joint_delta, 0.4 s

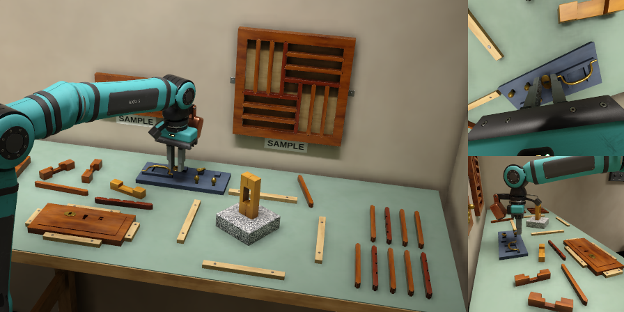R joints 45 7 95 0 78 -12, 533 -474 927, 0 -1 -100, 55 84 0, 20. Camera -1019 -355 1777, 87 -16 -46, -16 -99 5

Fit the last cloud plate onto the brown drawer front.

R492399602501502800480
